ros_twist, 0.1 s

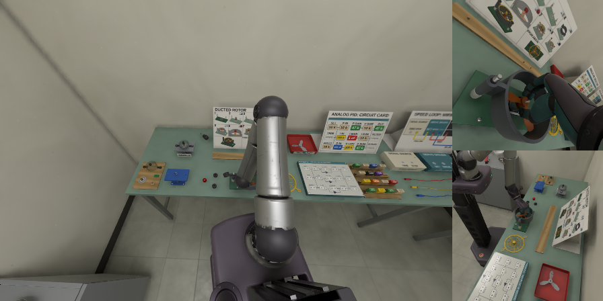R 426 -75 70, 0 -22 -97, 89 -44 10, 26, tips 15 24 125, 24 65 125, 5 65 124, -10 43 56, -22 42 51. Base. Head -10 52. Camera 16 141 897, 61 -11 -79, -17 -99 0

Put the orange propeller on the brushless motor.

twist: {linear: {x: 0.000, y: -0.001, z: 0.111}, angular: {x: 0.00, y: 0.00, z: 0.00}}
gripper: {position: 0.049}
thumb: {thumb_x: 0.000, thumb_y: 0.033, thumb_z: 0.008}
index: {index_x: -0.010, index_y: 0.014, index_z: 0.006}
middle: {middle_x: 0.000, middle_y: 0.025, middle_z: 0.010}
ring: {ring_x: 0.000, ring_y: 0.027, ring_z: 0.025}
little: {little_x: -0.011, little_y: 0.017, little_z: 0.012}
cmd_vel: {linear: {x: 0.000, y: 0.000}, angular: {z: 0.00}}
head: {pan: 0.00, tilt: 0.00}
